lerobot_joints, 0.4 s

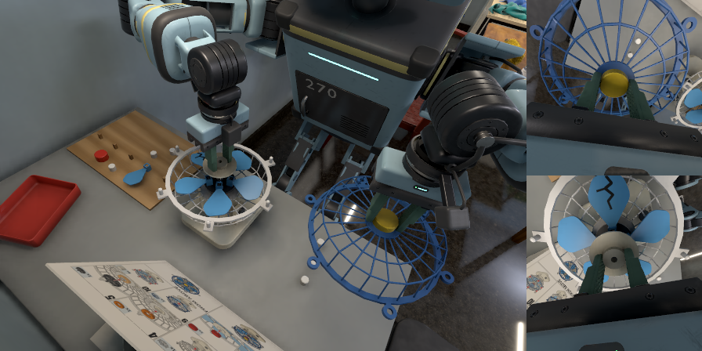R joints 127 31 -89 107 -82 93 -4, 471 -108 210, 0 0 -100, -98 17 0, 30. L joints 142 50 -96 114 109 -95 78, 448 222 271, 0 -1 -100, 24 -97 1, 38. Torso joints 382. Base. Camera 789 164 644, -59 -31 -75, -55 83 10
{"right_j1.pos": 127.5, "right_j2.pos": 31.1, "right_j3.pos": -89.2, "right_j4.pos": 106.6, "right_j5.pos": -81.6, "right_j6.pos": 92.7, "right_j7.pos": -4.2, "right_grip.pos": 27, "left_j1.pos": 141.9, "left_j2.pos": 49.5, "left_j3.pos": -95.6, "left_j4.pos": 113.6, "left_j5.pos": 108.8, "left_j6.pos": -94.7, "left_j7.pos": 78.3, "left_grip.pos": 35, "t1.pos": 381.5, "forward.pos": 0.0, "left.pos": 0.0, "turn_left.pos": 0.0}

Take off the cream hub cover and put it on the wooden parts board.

{"right_j1.pos": 128.6, "right_j2.pos": 32.6, "right_j3.pos": -88.3, "right_j4.pos": 107.0, "right_j5.pos": -80.3, "right_j6.pos": 94.0, "right_j7.pos": -4.6, "right_grip.pos": 0, "left_j1.pos": 141.9, "left_j2.pos": 49.5, "left_j3.pos": -95.5, "left_j4.pos": 113.6, "left_j5.pos": 108.9, "left_j6.pos": -94.8, "left_j7.pos": 78.4, "left_grip.pos": 0, "t1.pos": 381.6, "forward.pos": 0.0, "left.pos": 0.0, "turn_left.pos": 0.0}
